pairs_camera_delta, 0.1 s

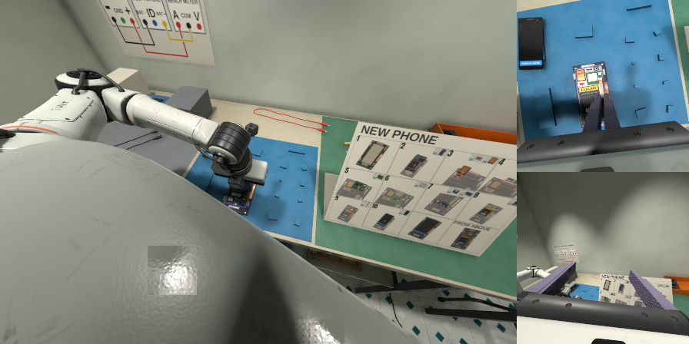R 369 60 23, -20 -74 64, 94 5 35, 128. L -35 47 552, 7 38 92, 97 21 -16, 7. Base. Head 35 53. Camera 524, 0 -60 -80

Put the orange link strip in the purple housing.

R: position x=+0 y=+0 z=+0 | L: position x=+0 y=+2 z=+2 rotation rx=+0.0 ry=-0.6 rz=-0.1 grip=-1 | base forward=+0 left=+0 turn_left=+0.0 | head pan=-0.1 tilt=+0.0
